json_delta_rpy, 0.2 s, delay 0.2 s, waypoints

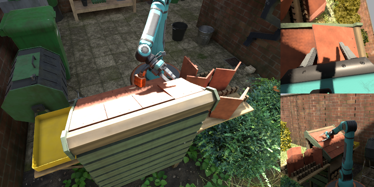R 520 303 971, 8 89 -45, 32 40 86, 75. Base. Camera 1204 502 1630, -57 -34 -75, -51 86 0

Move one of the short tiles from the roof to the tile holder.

{"arm": {"position": {"x": -2.6, "y": -2.2, "z": 7.5}, "rotation": {"roll": 8.2, "pitch": -8.0, "yaw": -4.2}, "grip": 0.65}}
